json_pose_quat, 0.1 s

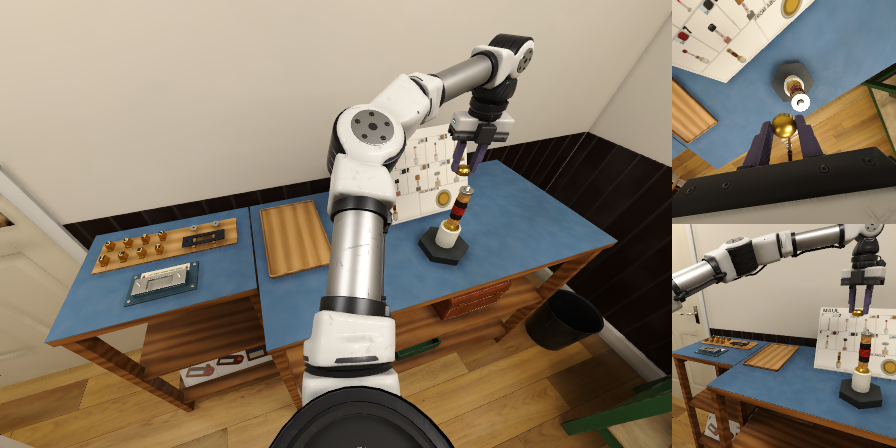R 849 -158 302, -2 0 -100, 15 -99 0, 32. Base. Head 13 44. Camera 250 19 632, 70 16 -69, 23 -97 0
{"arm": {"position": [0.849, -0.158, 0.302], "rotation": [0.000, 0.997, 0.077, -0.008], "gripper": 0.032}, "base": [0.000, 0.000, 0.000], "head": [0.230, 0.767]}

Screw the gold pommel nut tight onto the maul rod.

{"arm": {"position": [0.851, -0.183, 0.301], "rotation": [0.001, 0.997, 0.077, -0.007], "gripper": 0.000}, "head": [0.229, 0.767]}
